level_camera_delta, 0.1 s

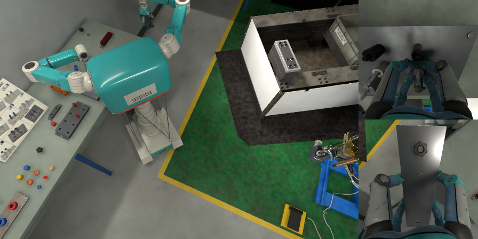R -256 1159 1307, 0 100 -1, -95 1 31, 53, tips 0 -35 123, 34 0 122, 0 32 122, -31 0 122. L -618 1250 909, 1 100 0, -35 1 94, 14, tips 0 14 123, 14 0 123, 0 -13 123, -14 0 122. Base. Camera 1298, -1 92 40, 100 1 0

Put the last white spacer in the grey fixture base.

R500500500500500500485t500505499i494497499m503499500r502497500 L500501500500500500504t500503500i502500500m500498500r498500500 B500500500
